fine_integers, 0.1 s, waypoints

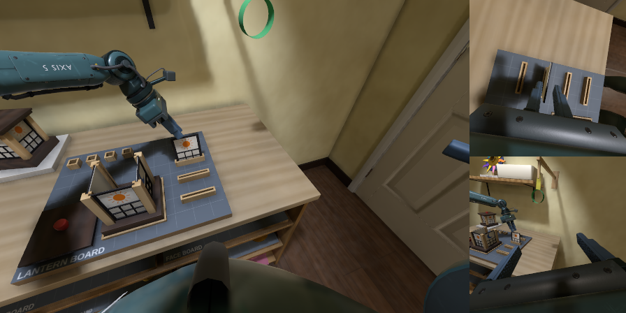R 278 -347 346, 87 48 -7, 48 -82 33, 110. L 569 120 150, 5 -44 -90, -97 -23 6, 22. Base. Camera 111 -8 477, 72 -7 -69, -10 -100 0
27843,-34710,34605,-20217,-9028,-20567,11000,56930,11959,15040,21915,-17063,4562,2199,0,0,0

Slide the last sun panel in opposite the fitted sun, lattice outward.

27847,-34712,34608,-20217,-9029,-20568,11000,57237,10255,11573,21866,-17097,4552,1699,-2,-15,-6
